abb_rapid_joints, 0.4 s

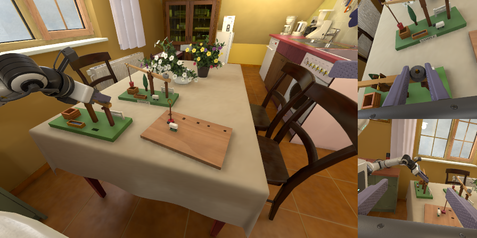R joints 48 35 2 113 -58 83 -21, 374 -113 356, -1 100 -7, 100 1 -1, 128. L joints 133 103 -113 127 -122 73 26, 470 501 169, 75 25 -61, 12 -96 -26, 34. Torso joints 195. Base. Camera 150 34 418, 73 32 -60, 40 -92 0
T_ROB_R: MoveAbsJ [48.3,34.8,1.9,112.8,-57.5,82.7,-21.3], vmax, fine, tool0;
T_ROB_R: g_MoveTo 128.0;
T_ROB_L: MoveAbsJ [133.2,102.6,-113.1,127.4,-121.9,72.7,26.1], vmax, fine, tool0;
T_ROB_L: g_MoveTo 34.0;
Set_torso [194.9];
Set_base [0.0,0.0,0.0];

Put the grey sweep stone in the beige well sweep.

T_ROB_L: MoveAbsJ [133.3,102.6,-113.1,127.3,-121.8,72.7,26.1], vmax, fine, tool0;
T_ROB_L: g_MoveTo 51.0;
Set_base [-0.1,0.0,0.0];
